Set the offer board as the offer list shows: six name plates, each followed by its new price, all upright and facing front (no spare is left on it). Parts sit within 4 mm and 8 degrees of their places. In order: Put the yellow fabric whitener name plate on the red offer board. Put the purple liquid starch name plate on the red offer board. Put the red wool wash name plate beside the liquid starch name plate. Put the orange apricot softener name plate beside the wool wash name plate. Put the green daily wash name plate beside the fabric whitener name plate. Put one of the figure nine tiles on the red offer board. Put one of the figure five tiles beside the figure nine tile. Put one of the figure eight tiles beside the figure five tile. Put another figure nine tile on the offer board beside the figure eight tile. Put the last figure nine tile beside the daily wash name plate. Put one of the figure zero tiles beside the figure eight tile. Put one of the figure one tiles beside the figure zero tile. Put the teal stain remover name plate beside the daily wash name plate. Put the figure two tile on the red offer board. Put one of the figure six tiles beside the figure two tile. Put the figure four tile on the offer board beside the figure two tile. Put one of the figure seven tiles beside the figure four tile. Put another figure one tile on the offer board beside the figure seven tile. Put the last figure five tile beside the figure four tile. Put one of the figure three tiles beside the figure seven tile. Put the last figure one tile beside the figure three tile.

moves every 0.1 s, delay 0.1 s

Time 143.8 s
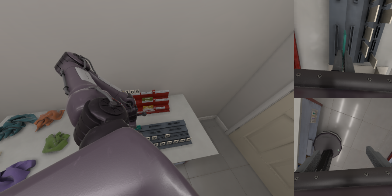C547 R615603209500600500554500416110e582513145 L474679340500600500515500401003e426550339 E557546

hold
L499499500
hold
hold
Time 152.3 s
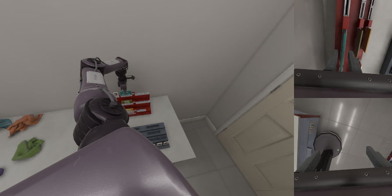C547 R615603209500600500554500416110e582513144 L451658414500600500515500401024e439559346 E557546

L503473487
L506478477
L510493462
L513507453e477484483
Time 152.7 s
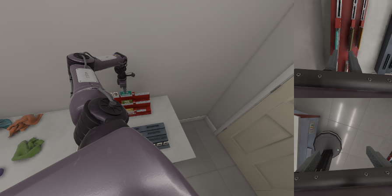C547 R615603209500600500554500416110e582513144 L453648407500600500515500401024e432552342 E557546

L515514451
L515517453
L513518453
L514517454
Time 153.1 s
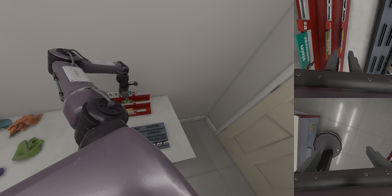C547 R615603209500600500554500416110e582513145 L459654387500600500515500401024e423546335 E557546

L513517453500499499500
L513517453
L513516454
L514517454e500504501
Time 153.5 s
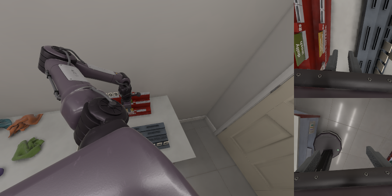C547 R615603209500600500554500416110e582513145 L465663366500600500516500401024e421543332 E557546

L514517454
L514517454500500500500
L513517453
L513517454
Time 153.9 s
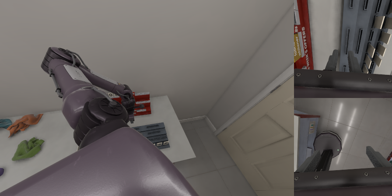C547 R615603209500600500554500416110e582513145 L471670348500600500516500401024e422545334 E557546

L513517454
L513517454500499500500
L513517454
L512516457
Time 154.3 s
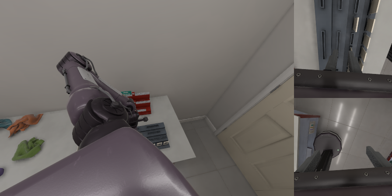C547 R615603209500600500554500416110e582513145 L477678328500600500517500401024e428551340 E557546

L511515462
L509513469
L505512478
L503511487
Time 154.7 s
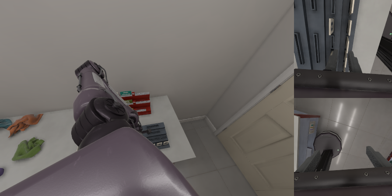C547 R615603209500600500554500416110e582513145 L482685310500600500517500401024e436562345 E557546

L501508494
L499505497
L499502499
hold
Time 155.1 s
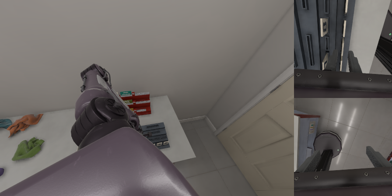C547 R615603209500600500554500416110e582513145 L483688308500600500517500401024e439566346 E557546

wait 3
L499500500
hold
L499500500
hold
hold
L499512499
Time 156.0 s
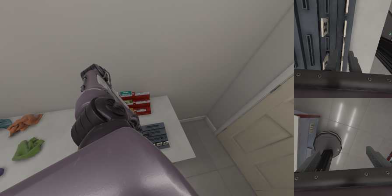C547 R615603209500600500554500416110e582513145 L483689308500600500517500401024e439566346 E557546

L499523499
L500523499
L500517500e512510503
L499508499
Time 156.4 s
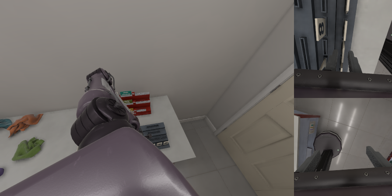C547 R615603209500600500554500416110e582513145 L483697308500600500517500401024e443572346 E557546

hold
L499500499
hold
L499499499500500500476
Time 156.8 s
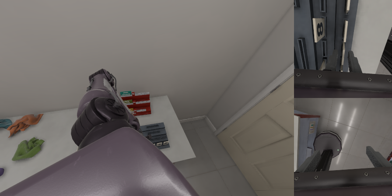C547 R615603209500600500554500416110e582513145 L483699308500600500517500401024e445573347 E557546

L499499499
hold
hold
hold
hold
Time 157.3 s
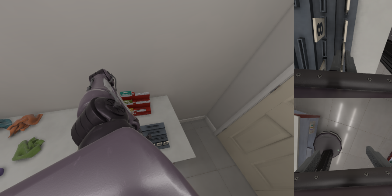C547 R615603209500600500554500416110e582513145 L483699308500600500517500401009e445573347 E557546

L499498499
L499492500
L500483500
L500473502
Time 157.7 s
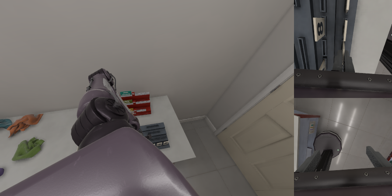C547 R615603209500600500554500416110e582513145 L482697308500600500517500401003e444572347 E557546

L500465504
L500460511
L501459522
L502471535
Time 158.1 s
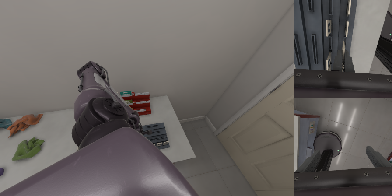C547 R615603209500600500554500416110e582513145 L483683311500600500517500401003e436561345 E557546

L503486545
L504496550
L505500551500501500500
L504501551
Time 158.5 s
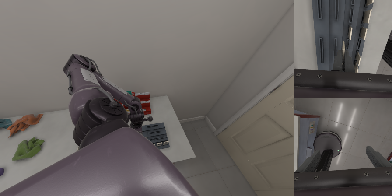C547 R615603209500600500554500416110e582513145 L485674330500600500517500401003e430554342 E557546

L504501551
L505501551
L504502549
L504502549501501500500
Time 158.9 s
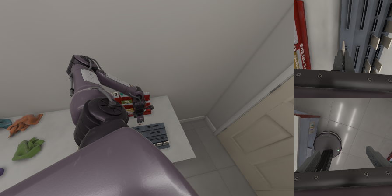C547 R615603209500600500554500416110e582513145 L487675350500600500516500401003e432555343 E557546

L505501551
L504501550
L504501549500500500500
L504501544
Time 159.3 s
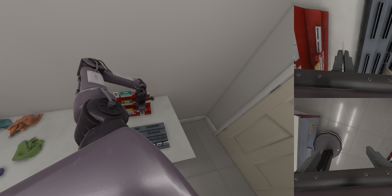C547 R615603209500600500554500416110e582513144 L489676375500600500515500401003e439560346 E557546

L503502538
L502504528501501500500
L501506518e519506506
L500507508e513505504
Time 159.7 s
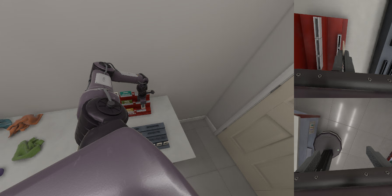C547 R615603209500600500554500416110e582513144 L491678393500600499514499401003e448565349 E557546

L500505503e508505502
L499503499
hold
hold
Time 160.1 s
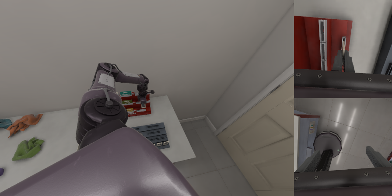C547 R615603209500600500554500416110e582513144 L491681395500600500514500401003e451567350 E557546

L500499498
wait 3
L500498497
hold
hold
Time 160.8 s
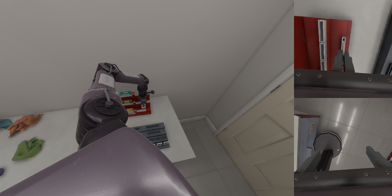C547 R615603209500600500554500416110e582513144 L491681395500600500514500401003e451566350 E557546

hold
L500506499
L500512499
L500512499
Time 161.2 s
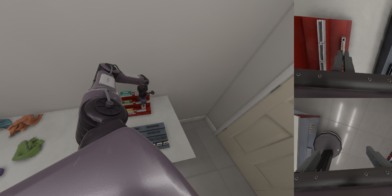C547 R615603209500600500554500416110e582513144 L491683395500600500514500401003e452567350 E557546

L499511499
L499510498
L500509498
L499509499
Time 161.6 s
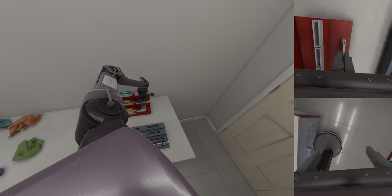C547 R615603209500600500554500416110e582513144 L491688395500600500514500401003e454570350 E557546

L499507499
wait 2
L500500499
hold
L500500499500500500521
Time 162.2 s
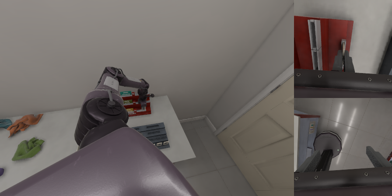C547 R615603209500600500554500416110e582513144 L491691395500600500514500401003e456572350 E557546

hold
hold
hold
hold
hold
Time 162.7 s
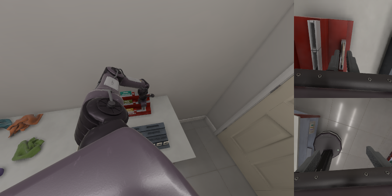C547 R615603209500600500554500416110e582513144 L491691395500600500514500401023e456572350 E557546

L499497499
L499490498
L499482498
L496475493
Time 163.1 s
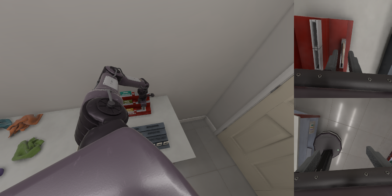C547 R615603209500600500554500416110e582513144 L491688395500600500514500401024e455571350 E557546

L491473484
L484482472
L476493461
L472499455500499500500
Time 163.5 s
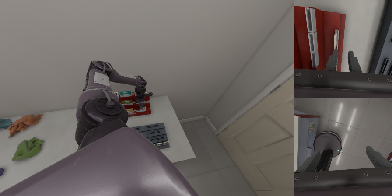C547 R615603209500600500554500416110e582513144 L486680386500600500514500401024e444563348 E557546

L473500455
L474501455
L474501456
L474501456
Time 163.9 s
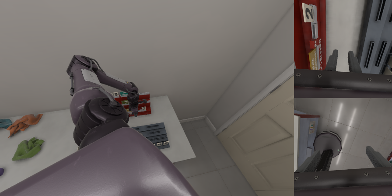C547 R615603209500600500554500416110e582513145 L475680369500600501515501401024e432555343 E557546

L473501455e483486487
L473501456500499500500
L473501456
L473501456
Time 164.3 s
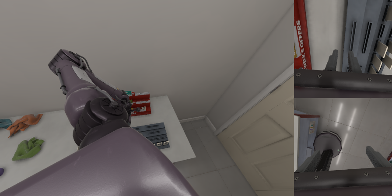C547 R615603209500600500554500416110e582513145 L464681350500600501516501401024e424548337 E557546

L474501456
L474501456
L473501457500499499500e495493493
L475501461
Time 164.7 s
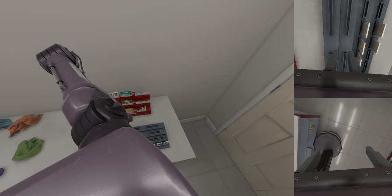C547 R615603209500600500554500416110e582513145 L452681331500600501516501401024e422542334 E557546

L480501467
L484503474
L489506482e509507510
L493507490e510508511
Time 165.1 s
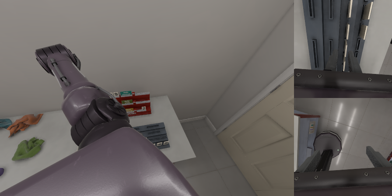C547 R615603209500600500554500416110e583513145 L442683315501600501517500401024e422541333 E557546

L497506495e506507507
hold
L499501499
hold
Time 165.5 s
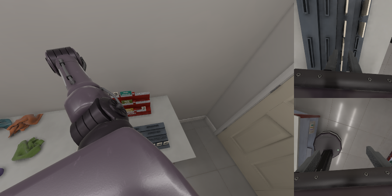C547 R615603209500600500554500416110e582513145 L441685313501600500517500401024e424544336 E557546

hold
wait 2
L500500500
L500500500
hold
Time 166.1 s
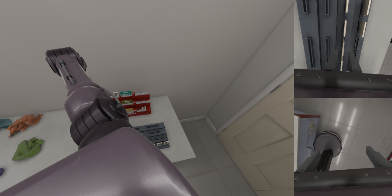C547 R615603209500600500554500416110e582513145 L441685314501600500517500401024e425544336 E557546

hold
L500512499
L500524499
L500523499
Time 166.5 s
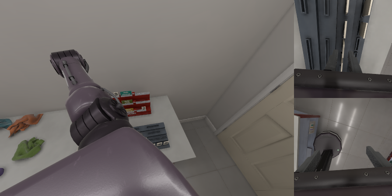C547 R615603209500600500554500416110e582513145 L441687314501600501517500401024e426547338 E557546

L499516499
L499508499
L499502499
hold
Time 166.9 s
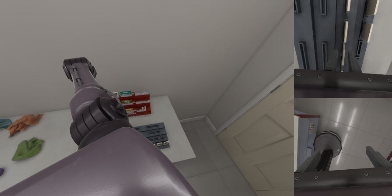C547 R615603209500600500554500416110e582513145 L441695314501600500517500401024e429555341 E557546

hold
L500500499500500500476
hold
hold
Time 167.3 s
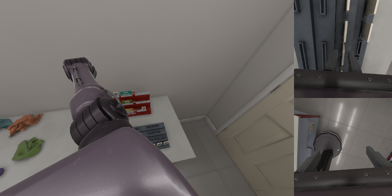C547 R615603209500600500554500416110e582513145 L441695314501600500517500401024e429555341 E557546

hold
hold
hold
L499498499
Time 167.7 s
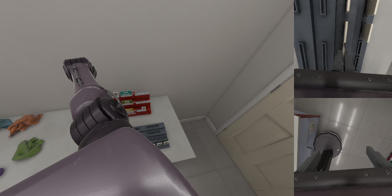C547 R615603209500600500554500416110e582513145 L441695314501600500517500401003e429555341 E557546

L499491499
L500482499
L500471500e490470490
L501464502
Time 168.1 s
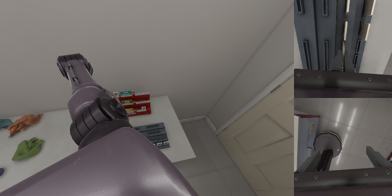C547 R615603209500600500554500416110e582513145 L441690314501600500517500401003e428551339 E557546

L506462512
L512465524
L517477535
L521491544
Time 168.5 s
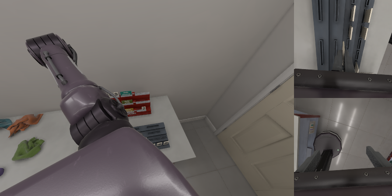C547 R615603209500600500554500416110e583513145 L445674322501600501517500401003e423533332 E557546

L522497548
L522498548500501500500
L523497547
L523496547
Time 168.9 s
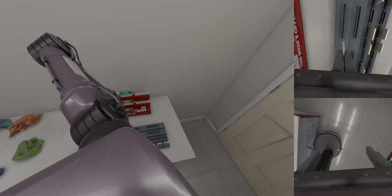C547 R615603209500600500554500416110e582513145 L455672343501600500516500401003e423534332 E557546

L522496546e505521510
L523497546
L523497547500501500500
L522496547
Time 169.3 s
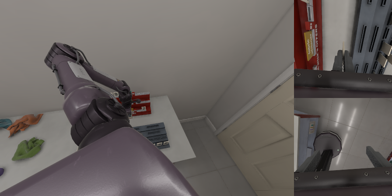C547 R615603209500600500554500416110e582513145 L466671364501600500516500401003e425542336 E557546

L523496547
L523497546
L520499540501501501500
L516502533
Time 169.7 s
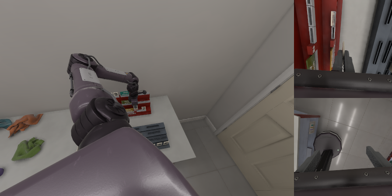C547 R615603209500600500554500416110e582513144 L476670385501600499515499401003e432553342 E557546

L510508522
L505514510
L501513502
L500508499
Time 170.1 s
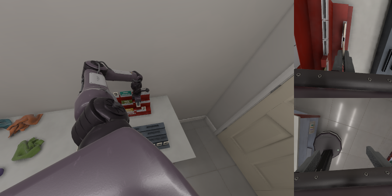C547 R615603209500600500554500416110e582513144 L480675393500600500514500401003e440562346 E557546

L499503499
hold
hold
hold
hold
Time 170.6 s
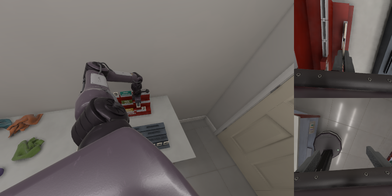C547 R615603209500600500554500416110e582513144 L480677394500600500514500401003e441564347 E557546

hold
L500498497
hold
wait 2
L500509498
